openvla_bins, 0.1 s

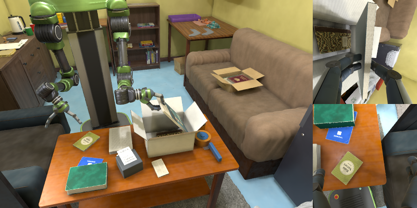R -563 133 1187, 6 98 18, -98 9 -15, 126, tips 0 -96 131, 12 95 133, -12 96 133. L 32 4 1115, 77 42 48, 61 -71 -35, 6, tips 0 10 144, 12 -14 144, -12 -13 144. Base. Camera 956, -2 -82 -58

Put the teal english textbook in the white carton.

128 128 128 128 128 128 255 128 128 128 128 128 128 128 128 128 132 138 136 128 128 128 0 128 128 128 128 128 128 128 128 128 128 128 128
